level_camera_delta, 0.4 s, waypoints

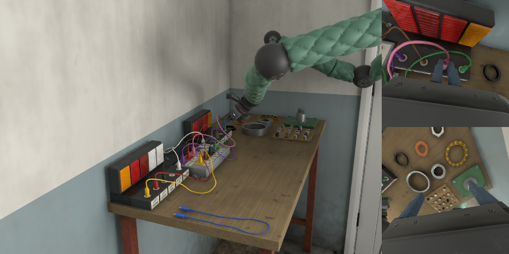R 419 349 1950, 0 100 0, 74 0 67, 110. L 139 523 1700, -64 71 30, 42 0 91, 13. Camera 604, -1 30 96, 100 3 0

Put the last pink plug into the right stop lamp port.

R500500500 L497513502500500500487
